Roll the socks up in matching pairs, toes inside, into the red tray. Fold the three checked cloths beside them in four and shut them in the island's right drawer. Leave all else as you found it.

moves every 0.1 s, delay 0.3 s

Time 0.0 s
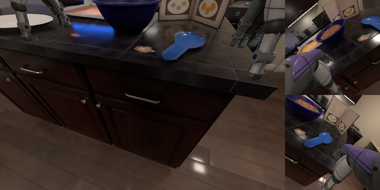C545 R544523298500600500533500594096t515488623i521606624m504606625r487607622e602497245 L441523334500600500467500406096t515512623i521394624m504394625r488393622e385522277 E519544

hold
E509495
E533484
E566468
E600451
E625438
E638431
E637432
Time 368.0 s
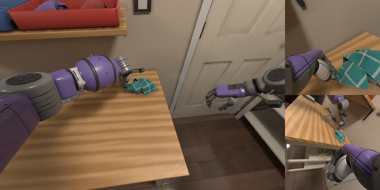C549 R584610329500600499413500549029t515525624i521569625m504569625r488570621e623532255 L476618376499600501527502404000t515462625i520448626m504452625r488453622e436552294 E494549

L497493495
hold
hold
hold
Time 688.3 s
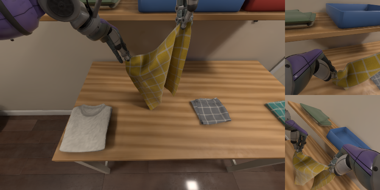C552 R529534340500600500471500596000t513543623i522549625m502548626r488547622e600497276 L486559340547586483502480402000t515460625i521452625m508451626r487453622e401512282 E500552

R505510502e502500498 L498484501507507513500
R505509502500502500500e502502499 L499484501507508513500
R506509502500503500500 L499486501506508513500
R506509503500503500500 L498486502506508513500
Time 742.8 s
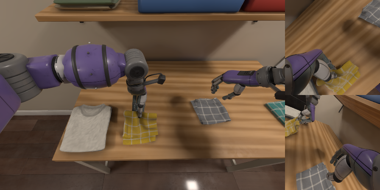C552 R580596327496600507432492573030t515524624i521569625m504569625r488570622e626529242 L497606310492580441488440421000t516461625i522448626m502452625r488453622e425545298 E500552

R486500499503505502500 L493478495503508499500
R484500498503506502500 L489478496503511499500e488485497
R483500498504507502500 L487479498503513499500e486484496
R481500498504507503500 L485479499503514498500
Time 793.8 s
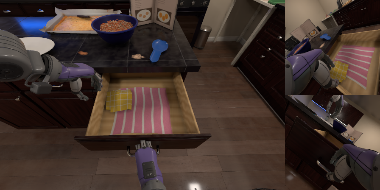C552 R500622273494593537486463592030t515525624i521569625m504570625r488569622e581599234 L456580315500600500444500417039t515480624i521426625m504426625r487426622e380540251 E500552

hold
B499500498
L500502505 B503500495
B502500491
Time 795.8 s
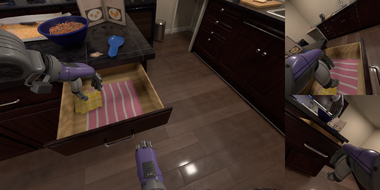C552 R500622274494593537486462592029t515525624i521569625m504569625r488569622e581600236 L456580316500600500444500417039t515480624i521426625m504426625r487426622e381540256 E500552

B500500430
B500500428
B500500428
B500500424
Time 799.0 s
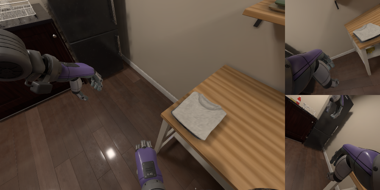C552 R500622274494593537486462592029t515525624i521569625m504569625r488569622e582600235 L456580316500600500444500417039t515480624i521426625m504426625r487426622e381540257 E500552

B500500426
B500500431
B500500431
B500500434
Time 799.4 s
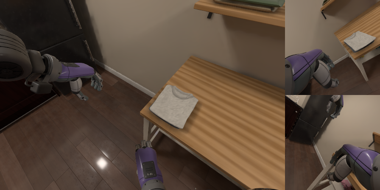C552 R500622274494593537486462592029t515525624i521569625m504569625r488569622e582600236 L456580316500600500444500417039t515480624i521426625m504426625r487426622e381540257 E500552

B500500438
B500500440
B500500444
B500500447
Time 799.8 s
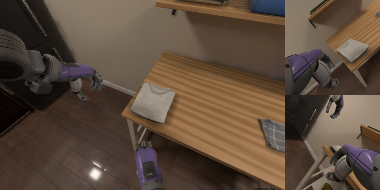C552 R500621274494593537486462592029t515525624i521569625m504569625r488569622e581600236 L456580316500600500444500417039t515480624i521426625m504426625r487426622e381540257 E500552

B500500450
B500500452
B500500456
B500500461
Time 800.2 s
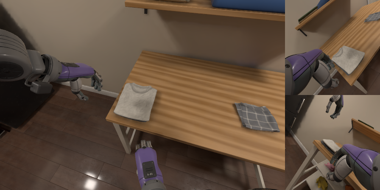C552 R500621274494593537486462592029t515525624i521569625m504569625r488569622e581600236 L456580316500600500444500417039t515480624i521426625m504426625r487426622e381540256 E500552

B500500465
B500500468
B500500471
B500500475
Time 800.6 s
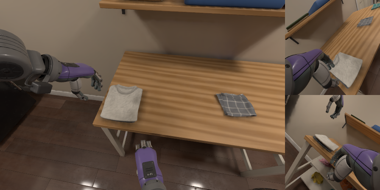C552 R500622274494593537486462592029t515525624i521569625m504569625r488569622e581600237 L456580316500600500444500417039t515480624i521426625m504426625r487426622e381540255 E500552

B500500479
B500500483
B500500487
B500500491
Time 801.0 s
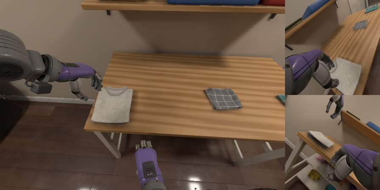C552 R500622274494593537486462592029t515525624i521569625m504569625r488569622e581600237 L456580316500600500444500417039t515480624i521426625m504426625r487426622e380540255 E500552

B500500495
hold
hold
R502498513499500500500
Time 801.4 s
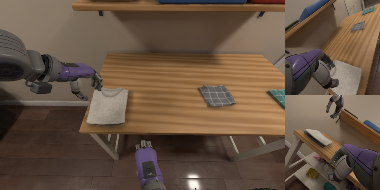C552 R500622274494593537486462592029t515525624i521569625m504569625r488569622e581600237 L456580316500600500444500417039t515480624i521426625m504426625r487426622e380540254 E500552

R504496526497500500500
R506494533497499499500
R505494531497499499500e505492522
R505494532497499500500e505491523
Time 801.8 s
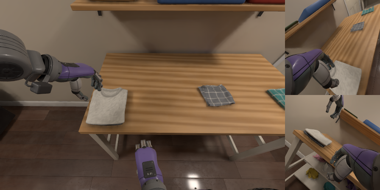C552 R500621277494593536486463592029t515525624i521569625m504569625r488569622e582599241 L456579316500600500444500417039t515480624i521426625m504426625r487426622e380540254 E500552

R506494531497499500500e506490521
R509492531496498499500e510488520
R513490529496497499500e513484519
R514489526496497499500e516482518
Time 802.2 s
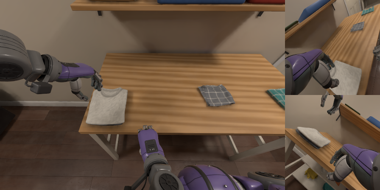C552 R502619290494595532484468593029t515525624i521569625m504569625r488569622e584595249 L456580316500600500444500417039t515480624i521426625m504426625r487426622e380540254 E500552

R515489526495497499500
R515488527495496499500
R515489527495496499500
R515488527496496499500
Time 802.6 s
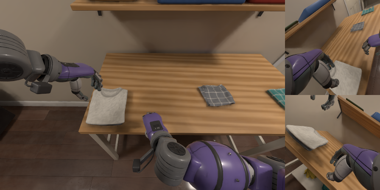C552 R507615302495597526480474594029t515525624i521569625m504569625r488569622e590588257 L456579316500600500444500417039t515480624i521426625m504426625r487426622e380540254 E500552

R514489527496496499500
R514489527496496499500
R515489526495496499500
R520488521496497499500
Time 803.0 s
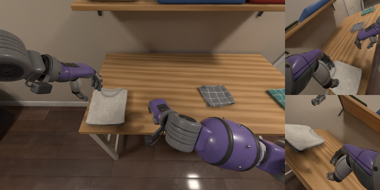C552 R514610313495598519474481595029t515525624i521569625m504569625r488569622e596580263 L456580316500600500444500417039t515480624i521426625m504426625r487426622e380540254 E500552

R524487516496497499500
R526488513497497499500e520476499
R526489512497497499500
R527488513496497499500
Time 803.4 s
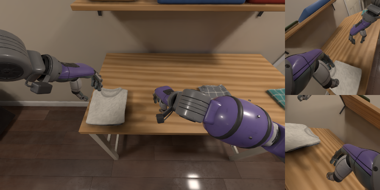C552 R521606322496599512469488594029t515525624i521569625m504569625r488569622e601572265 L456580316500600500444500417039t515480624i521426625m504426625r487426622e380540254 E500552

R526488512496497499500
R526488512496497498500
R526488512497496498500
R527487513497496499500
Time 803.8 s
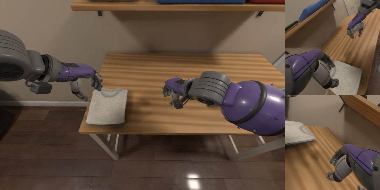C552 R532601327497600506464493593029t515525624i521569625m504569625r488569622e608563264 L456580316500600500444500417039t515480624i521426625m504426625r487426622e380540254 E500552

R525489512497497499500
R515493507
hold
R500500500499500500500
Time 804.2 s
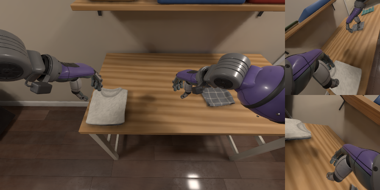C552 R543596332499600502459498591029t515525624i521569625m504569625r488569622e613556263 L456580316500600500444500417039t515480624i521426625m504426625r487426622e380540254 E500552

R500500500
R500500500500500500500
hold
B500498500
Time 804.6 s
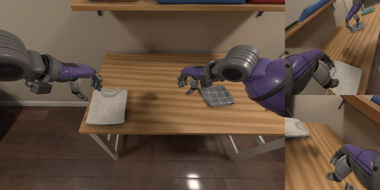C552 R546594333500600500458500591029t515525624i521569625m504569625r488569621e613555263 L456580316500600500444500417039t515480624i521426625m504426625r487426622e380540254 E500552

B501496500
B502492500
B503489500
B503486500
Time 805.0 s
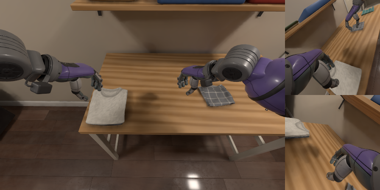C552 R546594333500600500458500591029t515525624i521569625m504569625r488569622e613555263 L456580316500600500444500417039t515480624i521426625m504426625r487426622e380540254 E500552

B504483500
B505480500
B506477500
B506475500
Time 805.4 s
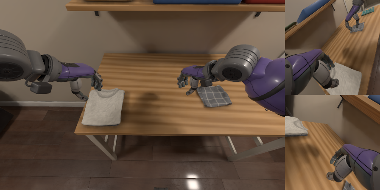C552 R546594333500600500458500591029t515525624i521569625m504569625r488569622e613555263 L456580316500600500444500417039t515480624i521426625m504426625r487426622e380540254 E500552

B507472500
B507470500
B508468500
B508465500
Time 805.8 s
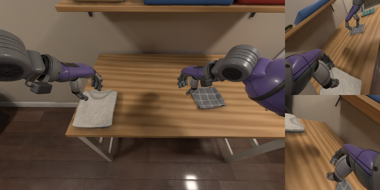C552 R546594333500600500458500591029t515525624i521569625m504569625r488569622e613555263 L456580316500600500444500417039t515480624i521426625m504426625r487426622e380540254 E500552

B509463500
B509463500
B509461500
B509460500
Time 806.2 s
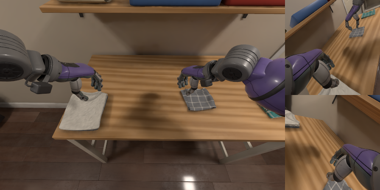C552 R546594333500600500458500591029t515525624i521569625m504569625r488569622e613555262 L456580316500600500444500417039t515480624i521426625m504426625r487426622e380540254 E500552

B510459500
B510460500
B510460500
B510459500
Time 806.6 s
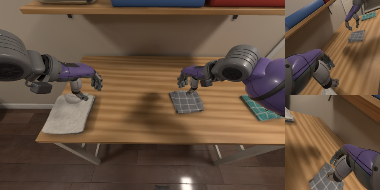C552 R546594333500600500458500591029t515525624i521569625m504569625r488569622e613555263 L456579316500600500444500417039t515480624i521426625m504426625r487426622e380540254 E500552

B510458500
B509460500
B509462500
B509462500
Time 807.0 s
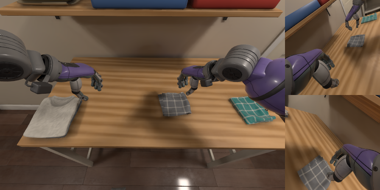C552 R546594333500600500458500591029t515525624i521569625m504569625r488569622e613555262 L456580316500600500444500417039t515480624i521426625m504426625r487426622e380540254 E500552

B509463500
B509464499
B508467499
B507468500
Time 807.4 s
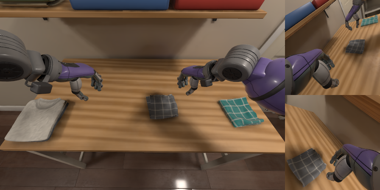C552 R546594333500600500458500591029t515525624i521569625m504569625r488569622e613555262 L456580316500600500444500417039t515480624i521426625m504426625r487426622e380540254 E500552

B507471501
B507473500
B506476500
B505478500
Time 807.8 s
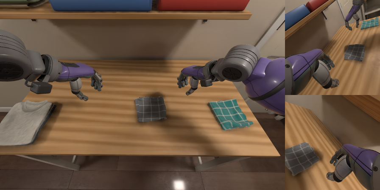C552 R546594333500600500458500591029t515525624i521569625m504569625r488569621e613555263 L456580316500600500444500417039t515480624i521426625m504426625r487426622e380540254 E500552

B504481500
B504485500
B503488500
B502491500
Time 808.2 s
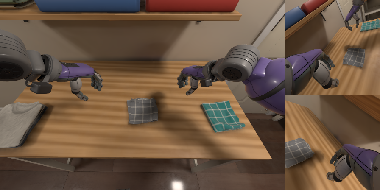C552 R546595333500600500458500591029t515525624i521569625m504569625r488569622e613555262 L456579316500600500444500417039t515480624i521426625m504426625r487426622e380540254 E500552

B501494500
hold
hold
hold
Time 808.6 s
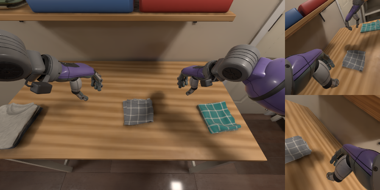C552 R546595333500600500458500591029t515525624i521569625m504569625r488569622e613555262 L456580316500600500444500417039t515480624i521426625m504426625r487426622e380540254 E500552

L511507503500507500500t500497500i500504500m500503500r500504500
L523513505500513501500t500496500i500502500m500501500
L528517506499516501500t501487498i500506499m500503499
L527517506499516501500t500499500i500501500m499500500
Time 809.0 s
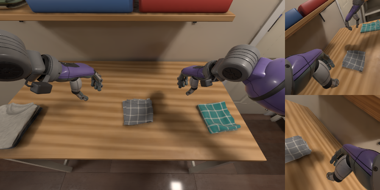C552 R546594333500600500458500591029t515525624i521569625m504569625r488569622e613555263 L458580316500600500441500420038t515479624i521427625m504427625r487427622e381541256 E500552

L528517506500516500500t500493499i500505500m500503500
L528516506500516500500t499505501i500499501m500501501
L529516506500516501500
L529517506500516501500
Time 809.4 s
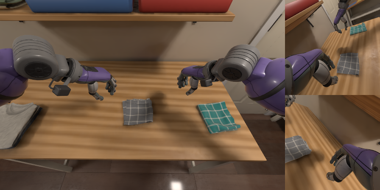C552 R546594333500600500458500591029t515525624i521569625m504569625r488569622e613555262 L469588318499600499424498435028t515473623i521431625m504429625r488429622e387547266 E500552

L528517506500516501500
L527517506500516500500
L526517506500514500500
L525518505500511500500e521508516
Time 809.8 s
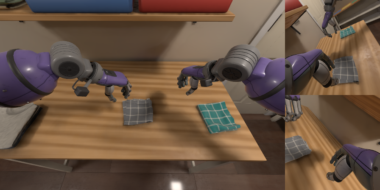C552 R546594333500600500458500591029t515525624i521569625m504569625r488569622e613555262 L481595321497600499411497455031t515476624i521430626m504430626r488429622e396553275 E500552

L525519504500510501500
L525518505500511501500
L524518505500511500500
L525519505500511500500
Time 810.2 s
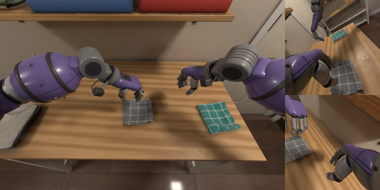C552 R546594333500600500458500591029t515525624i521569625m504569625r488569622e613555263 L492602323496600499404496472032t515476624i521430626m504430626r488429622e406557282 E500552

L525519505500510500500
L526519504500510500500
L524519504500510501500
L523518504500510501500
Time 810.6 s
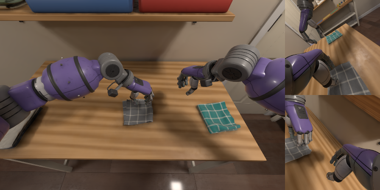C552 R546594333500600500458500591029t515525624i521569625m504569625r488569622e613555263 L502610325496600499401496488032t515476624i521430626m504430626r488429622e417562288 E500552

L515511503500507500500
L506504501
hold
hold
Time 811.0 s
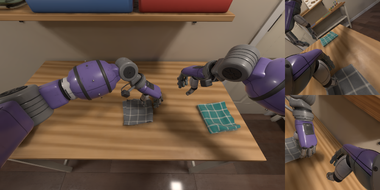C552 R546595333500600500458500591029t515525624i521569625m504569625r488569622e613555262 L511617327495600499400495501032t515476624i521430626m504430626r488429622e427565291 E500552

L500505500
L500510500
L500512500
L500511500
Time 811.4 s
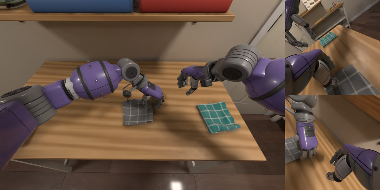C552 R546594333500600500458500591029t515525624i521569625m504569625r488569622e613555263 L511618327495600500400495501032t515476624i521430626m504430626r488429622e427565291 E500552

L499511500
L499512500
L500511500
L501510500
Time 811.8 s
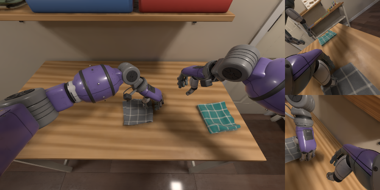C552 R546595333500600500458500591029t515525624i521569625m504569625r488569622e613555262 L511622327495600500400495501032t515476624i521430626m504430626r488429622e428567290 E500552

L500506500
hold
hold
L499501500t501495500i500506500m500506500r500505500
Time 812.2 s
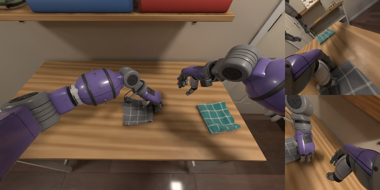C552 R546594333500600500458500591029t515525624i521569625m504569625r488569622e613555262 L511626327495600500400495501032t514477624i521430625m504430626r488429622e429569289 E500552

L498501500
L496501500i500506500m500506500r500506500
L496501500t500496500i500506500m500506500r500506500
L496501500t500496500i500506500m500506500r500506500
L496501500t500496500i500507499m500506499r500506500
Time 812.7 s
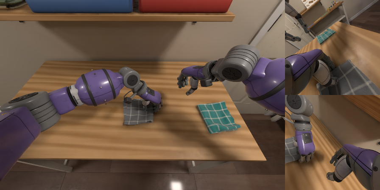C552 R546595333500600500458500591029t515525624i521569625m504569625r488569622e613555263 L511626327495600500400495501023t515473624i521435626m504435626r488434622e428569289 E500552

L496501500t500496500i500507499m500506499r500506500
L497501500t500496500i500506500m500505500r500506500e497497501
L497501500t500495500i500505500m500505500r500506500
L496501500t500494500i500506500m500506500r500506499
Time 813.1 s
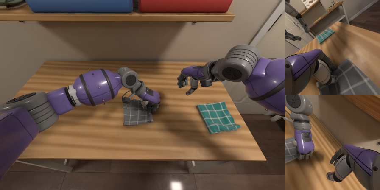C552 R546595333500600500458500591029t515525624i521569625m504569625r488569622e613555263 L509626327495600500400495501012t515469624i521442625m504442625r487441622e427569289 E500552

L496501500t500493500i500507499m500507499r500506499
L497501500t500499499i500508498m500508498r500505500
Lt500491497m500506497
Lt501478493i498512496m501508496
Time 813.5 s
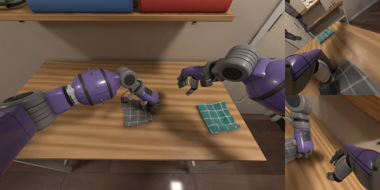C552 R546594333500600500458500591029t515525624i521569625m504569625r488569622e613555263 L508626327495600500400495501007t515467625i521446627m504445627r487449622e426568289 E500552

Lt503468488i498516493m501510494
L499501500t504467486i498518492m501512494
hold
hold
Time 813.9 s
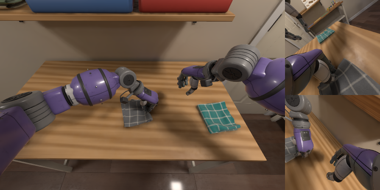C552 R546594333500600500458500591029t515525624i521569625m504569625r488569622e613555262 L508626327495600500400495501003t515466625i521450626m504447627r487452622e426568289 E500552

hold
Lt504469486
L500500500
L499493500500500502500
L498486499500500504500
L497482500500500505500
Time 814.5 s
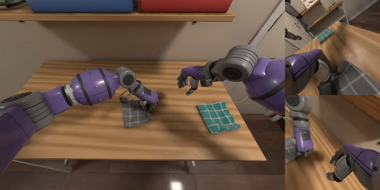C552 R546594333500600500458500591029t515525624i521569625m504569625r488569622e613555263 L507626327495600500400495501000t514464625i520450625m503450626r487453622e426568289 E500552

L495482500500500506500
L494483500500500506500
L494484500500500506500
L495483500500500506500
